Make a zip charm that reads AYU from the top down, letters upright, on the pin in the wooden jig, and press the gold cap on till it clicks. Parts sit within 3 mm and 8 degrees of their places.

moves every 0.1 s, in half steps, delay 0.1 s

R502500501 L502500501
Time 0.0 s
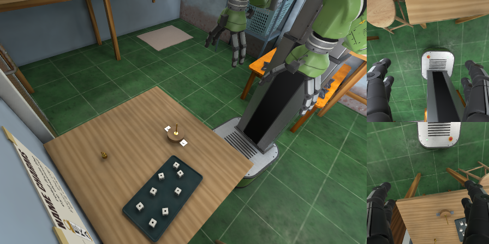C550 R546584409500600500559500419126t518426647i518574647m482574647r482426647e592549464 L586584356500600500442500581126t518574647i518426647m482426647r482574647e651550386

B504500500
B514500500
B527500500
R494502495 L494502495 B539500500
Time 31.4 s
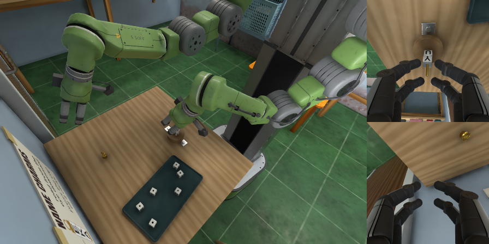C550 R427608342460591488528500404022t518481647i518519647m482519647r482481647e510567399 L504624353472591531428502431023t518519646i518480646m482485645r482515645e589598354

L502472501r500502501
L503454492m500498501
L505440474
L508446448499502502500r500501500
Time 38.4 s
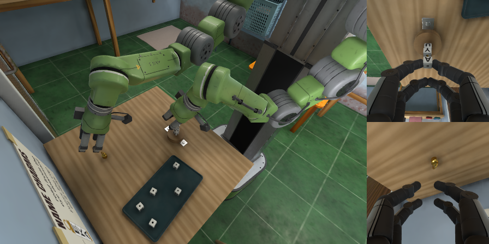C550 R440621328459591488528500404022t518481647i518519647m482519647r482481647e517572393 L504619353470590531428500431010t518512646i518486646m482495643r482506643e588598354

L502510501
L502510501
hold
hold
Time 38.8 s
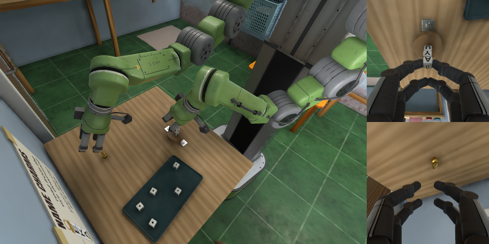C550 R440621328459591488528500404022t518481647i518519647m482519647r482481647e517572393 L504621353470590531428500430010t518512646i518486646m482495643r482506643e588599354

hold
Lt500487494i500519491m500514493r500486493
Lt500498499i500504499m500503499r500497499
Lt500501500i500499500m500499500r500501500
Lt500501500i500499500m500499500r500501500
Lt500501500i500499500m500499500r500501500
L502500501t500502500i500498500m500498500r500502500
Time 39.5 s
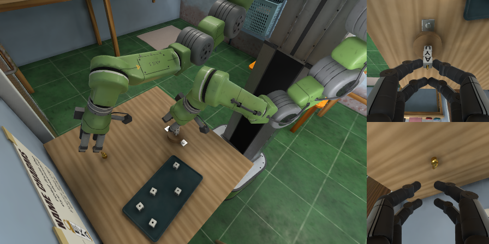C550 R440621328459591488528500404022t518481647i518519647m482519647r482481647e517572393 L504621353470590531428500430014t518514646i518484647m482493644r482508644e588599354

Lt500505500i500495500m500492501r500507501
Lt500505500m500490502r500509502
Lt500503500i500498500m500491502r500509502
Lm500494501
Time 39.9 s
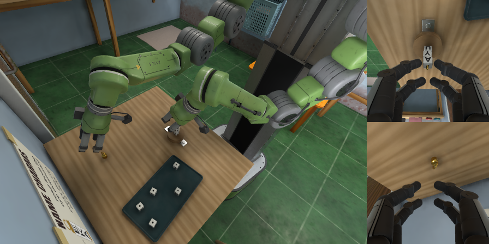C550 R440621328459591488528500404022t518481647i518519647m482519647r482481647e517572393 L504621353470590531428500430022t518519646i518480647m482487645r482513645e588599354

R506500499 L503492500m500496501
R515508494 L503474500r500502501
R523516490 L511458493
R524526488 L528454474
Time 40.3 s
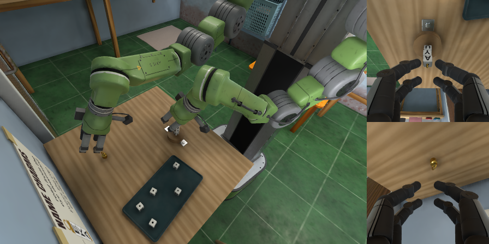C550 R441621327460591488528500404022t518481647i518519647m482519647r482481647e518572392 L504619353470590531428500430024t518520646i518480647m482481646r482519646e588598354

R517530491 L547460453
R512526494 L562476437
R506520499 L571490428
R503516502 L572498430
